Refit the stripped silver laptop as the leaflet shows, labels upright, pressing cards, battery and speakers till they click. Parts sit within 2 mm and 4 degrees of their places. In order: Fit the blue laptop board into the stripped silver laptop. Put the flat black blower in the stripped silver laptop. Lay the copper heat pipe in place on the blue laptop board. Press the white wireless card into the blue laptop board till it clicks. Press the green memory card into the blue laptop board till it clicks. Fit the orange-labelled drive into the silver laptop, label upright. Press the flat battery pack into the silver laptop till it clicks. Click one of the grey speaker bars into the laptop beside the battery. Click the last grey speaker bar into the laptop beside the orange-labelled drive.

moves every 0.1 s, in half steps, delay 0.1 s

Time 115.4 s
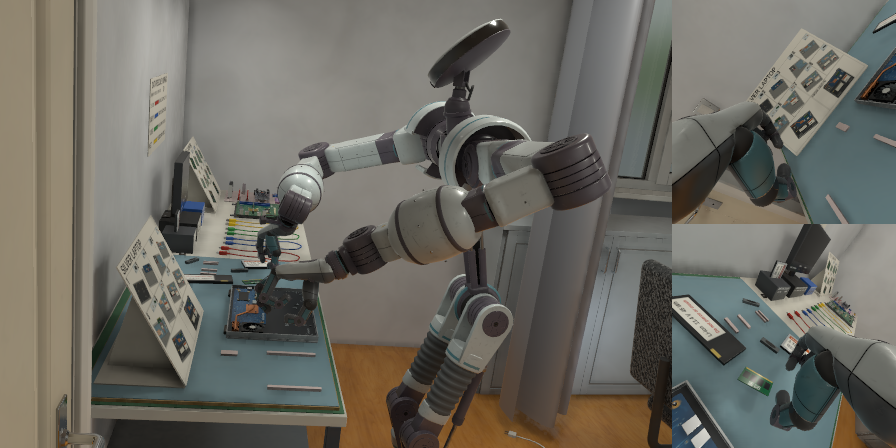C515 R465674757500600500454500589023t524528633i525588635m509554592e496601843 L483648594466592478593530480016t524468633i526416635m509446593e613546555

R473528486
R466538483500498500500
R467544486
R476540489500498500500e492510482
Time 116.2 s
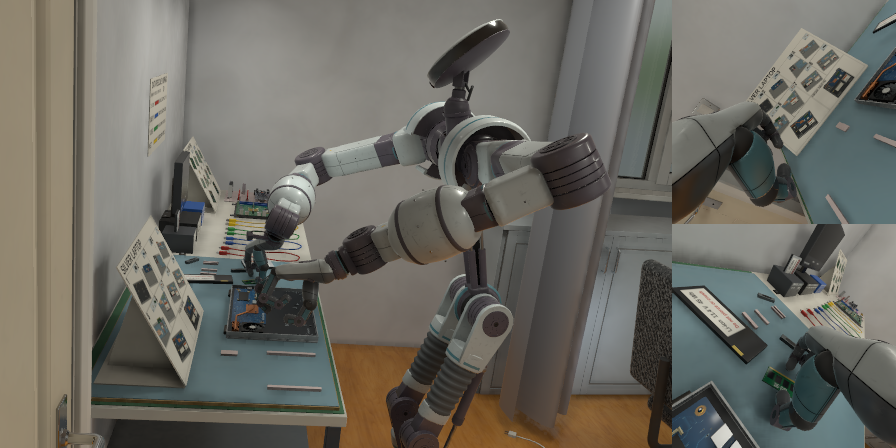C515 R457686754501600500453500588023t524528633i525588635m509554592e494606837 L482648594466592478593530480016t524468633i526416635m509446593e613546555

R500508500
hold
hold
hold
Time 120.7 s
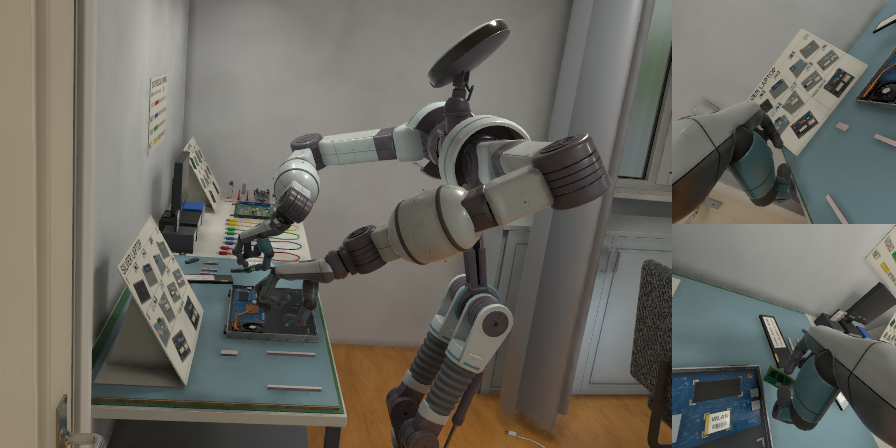C515 R455671735500600501411499545012t524535634i526579635m509556579e488593835 L482648594466592478593530480016t524468633i526416635m509446593e613546555

R493500438497448501500e493484495
R494502440497452501500e491488490
R495504443498458499500e490490486
R495512449498466499500e491498484
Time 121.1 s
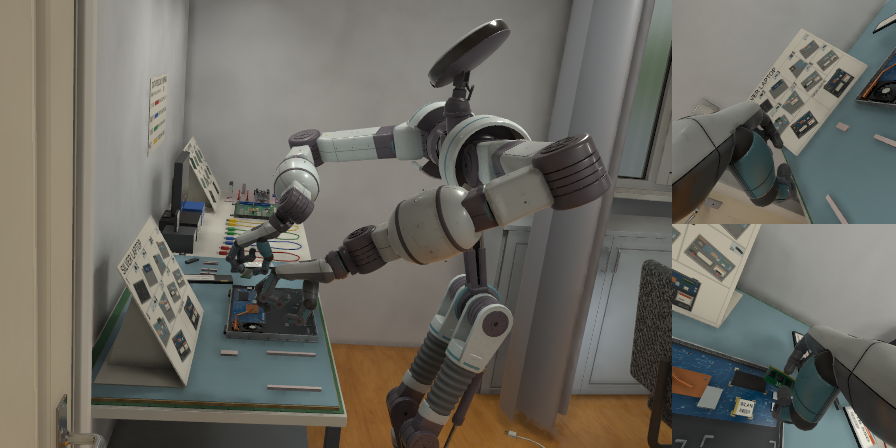C515 R454671723499600501401499511012t524535634i526579635m509556579e486590832 L482647594466591478593530480016t524468633i526416635m509446593e613546555

R493516455497472501500e493502485
R496526469498482499500
R500530483498490499500
R500526494
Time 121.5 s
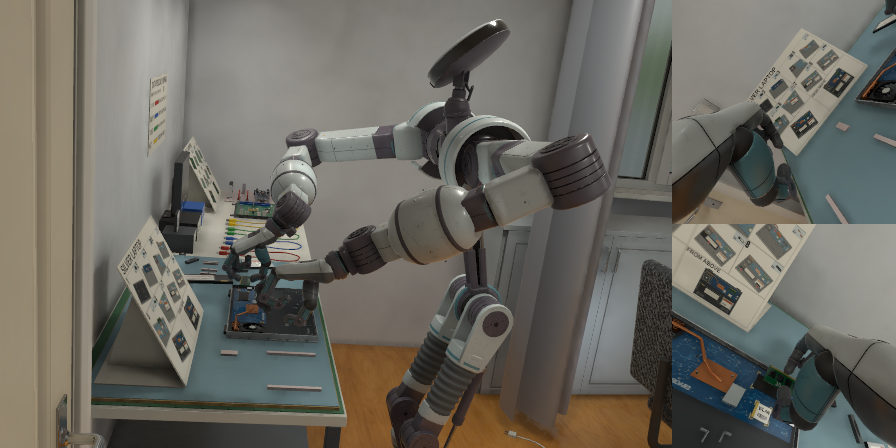C515 R453674714499600501400499491012t524535634i526579635m509556579e484590829 L483648594466592478593530480016t524468633i526416635m509446593e613546555

R500520500
R500510500
hold
hold
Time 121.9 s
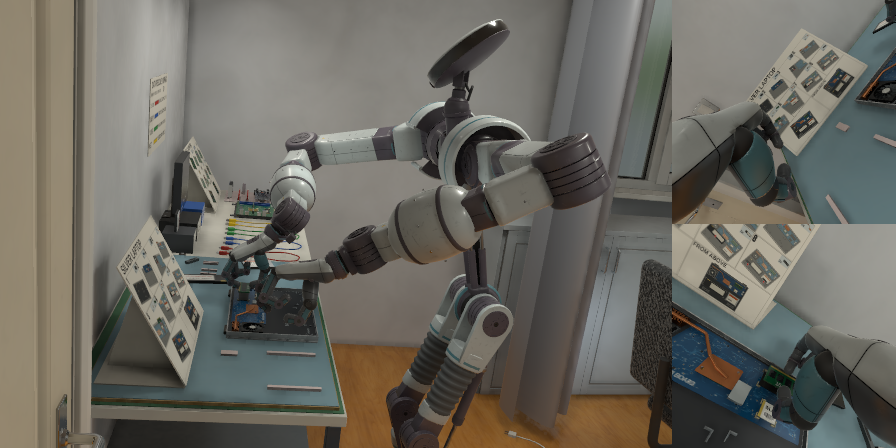C515 R453678714499600500401499490012t524535634i526579635m509556579e484592828 L483648594466592478593530480016t524468633i526416635m509446593e613545555

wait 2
R500504500
R500510500
R500512500498502499500
R500512500
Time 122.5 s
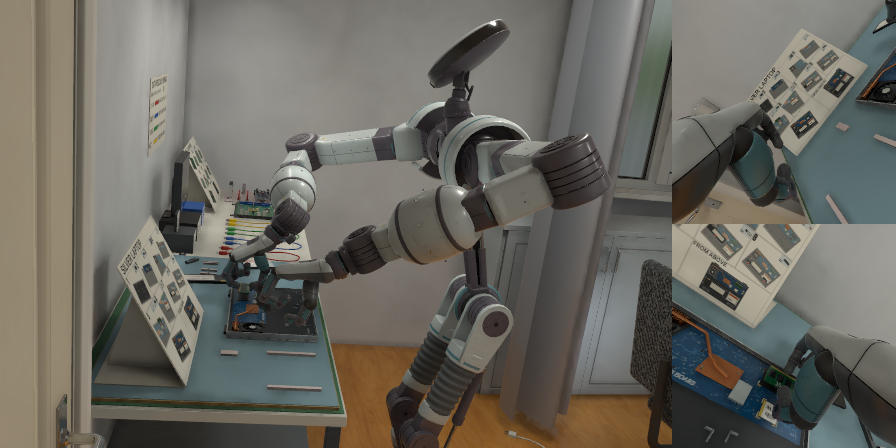C515 R453679714499600500401499490012t524535634i526579635m509556579e485593828 L483648594466592478593530480016t524468633i526416635m509446593e613546555

R500512500
R501512498
R500512500
R498510499e499500497
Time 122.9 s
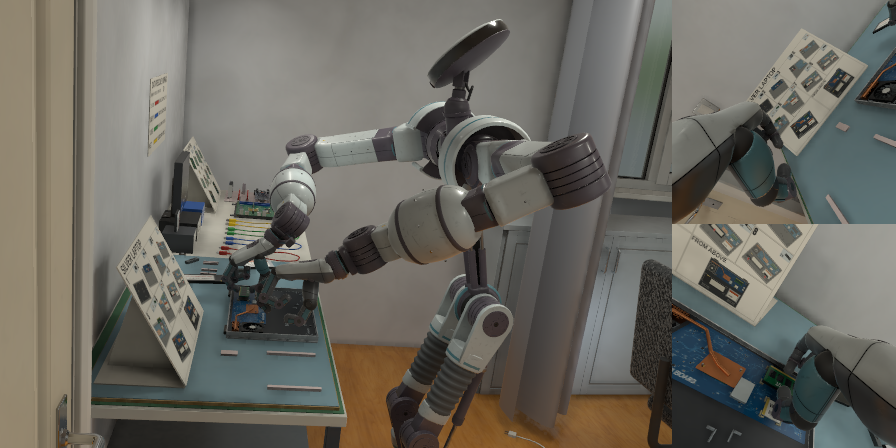C515 R453681713500600499400499491012t524535634i526579635m509556579e485595828 L483648594466592478593530480016t524468633i526416635m509446593e613546555

Re499498497
hold
hold
hold
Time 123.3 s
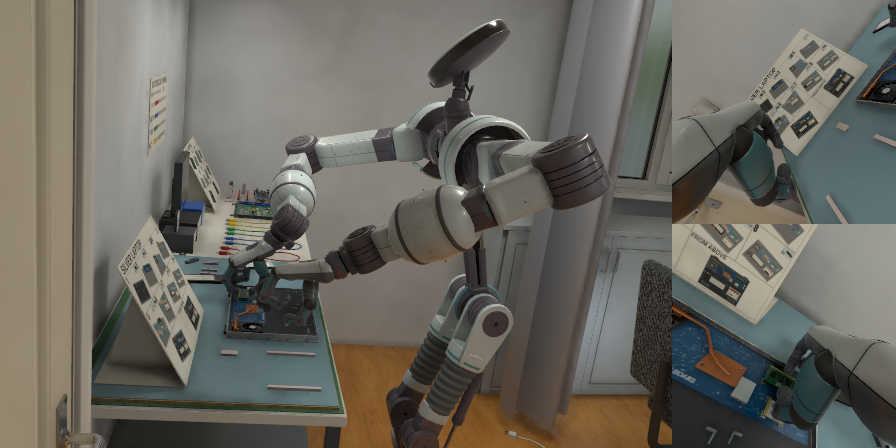C515 R453682713499600499400499491012t524535634i526579635m509556579e485595827 L483648594466592478593530480016t524468633i526416635m509446593e613546555

hold
R502504501
R502506501
R502506501
R502506501
hold
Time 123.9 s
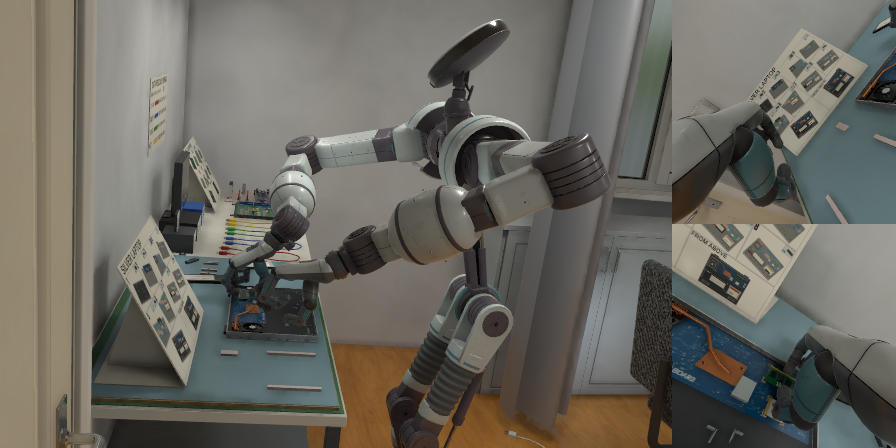C515 R453683713499600499400499491012t524535634i526579636m509556579e485595827 L483648594466592478593530480016t524468633i526416635m509446593e613546555

hold
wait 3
R502506501500502500500
R502510501
R502514501
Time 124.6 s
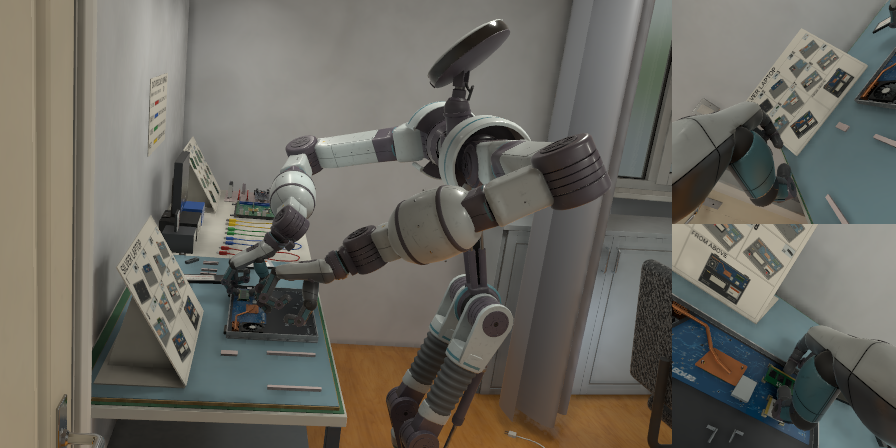C515 R453683713499600499400499491012t524535633i526579635m509556579e485595827 L483648594466592478593530480016t524468633i526416635m509446593e613546555

R502514501
R502516501
hold
hold
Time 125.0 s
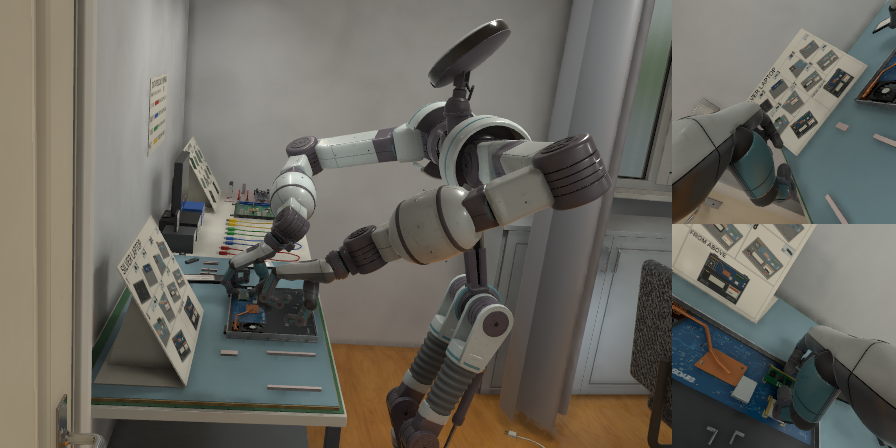C515 R453684713499600499400498492012t524535633i526579635m509556579e485596827 L483648594466592478593530480016t524468633i526416635m509446593e613546555

hold
R502510501
R502506501
R502504501
hold
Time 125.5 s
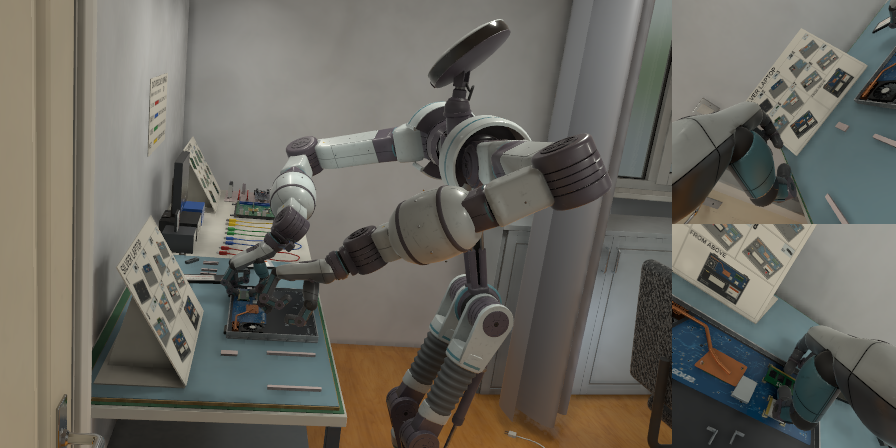C515 R453684713499600499400499492012t524535633i526579635m509556579e485596827 L483648594466592478593530480016t524468633i526416635m509446593e613546555

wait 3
R502502501
R502500501t501507497i501492497
Rt500502499i500497499
Rt500499500i500501500
hold
